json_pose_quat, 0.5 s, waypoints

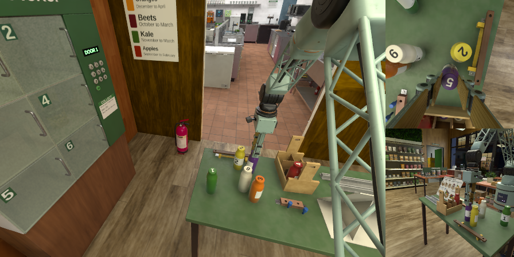R 834 66 167, 0 0 -100, 100 6 0, 39. Base. Camera 65 231 814, 79 20 -57, 24 -97 0
{"arm": {"position": [0.834, 0.066, 0.167], "rotation": [0.002, -0.686, -0.727, 0.001], "gripper": 0.039}, "base": [0.000, 0.000, 0.000]}

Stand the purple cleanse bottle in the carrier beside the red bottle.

{"arm": {"position": [0.835, 0.063, 0.225], "rotation": [0.000, -0.865, -0.502, -0.002], "gripper": 0.029}}
